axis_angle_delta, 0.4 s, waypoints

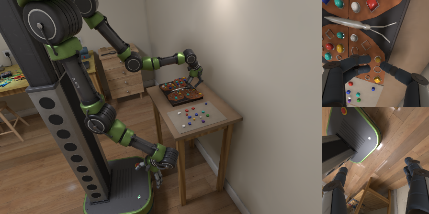R 257 -248 631, -29 8 -95, 73 -63 -28, 126, tips 0 -75 146, 12 74 147, -12 74 147. L 634 249 833, -17 -5 -98, 94 31 -17, 18, tips 0 18 130, 12 -17 131, -12 -17 131. Base. Camera 329 -868 1505, 5 81 -58, 99 -12 -9

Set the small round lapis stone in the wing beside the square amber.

right position: 0.0 0.0 0.0
left position: 2.4 -8.0 -0.2; rotation: 0.15 -0.63 -0.76 7.6; gripper: 1.1; thumb: 0.0 -0.4 -0.2; index: 0.0 0.2 -0.1; middle: 0.0 0.2 -0.1
base: 0.0 0.0 0.0
